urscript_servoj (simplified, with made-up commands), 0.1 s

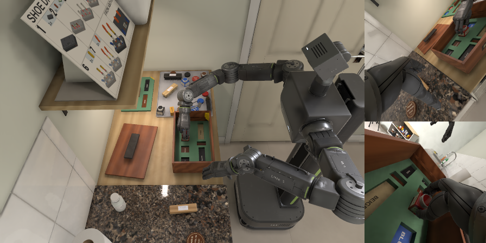R joints 73 24 -76 65 113 -58 -65, 600 -15 51, 9 21 -97, -1 98 21, 35, tips 12 16 104, 20 63 105, 5 63 105, -8 35 47, -18 35 43. L joints -15 118 17 124 91 -43 36, 468 285 191, 0 0 -100, -97 25 0, 81, tips 13 10 103, 18 -89 104, 3 -90 105, -11 -90 102, -24 -88 86. Torso joints 734. Base. Camera 576 732 1088, 3 -63 -78, -100 -1 -3
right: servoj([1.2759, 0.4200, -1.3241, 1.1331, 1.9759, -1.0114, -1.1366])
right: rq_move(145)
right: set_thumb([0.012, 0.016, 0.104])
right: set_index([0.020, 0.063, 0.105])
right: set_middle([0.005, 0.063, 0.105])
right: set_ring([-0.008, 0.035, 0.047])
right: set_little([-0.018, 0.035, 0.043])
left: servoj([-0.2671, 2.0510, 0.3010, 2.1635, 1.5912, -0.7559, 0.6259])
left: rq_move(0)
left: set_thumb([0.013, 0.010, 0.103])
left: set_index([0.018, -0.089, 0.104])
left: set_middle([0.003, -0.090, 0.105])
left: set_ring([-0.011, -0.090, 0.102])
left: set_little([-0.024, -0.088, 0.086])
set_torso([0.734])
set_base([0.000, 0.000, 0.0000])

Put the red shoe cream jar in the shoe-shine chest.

right: servoj([1.2762, 0.4267, -1.3287, 1.1419, 1.9703, -1.0138, -1.1293])
right: rq_move(191)
right: set_thumb([0.015, 0.037, 0.099])
right: set_index([0.019, 0.052, 0.103])
right: set_middle([0.005, 0.053, 0.102])
set_base([0.000, 0.000, 0.0001])
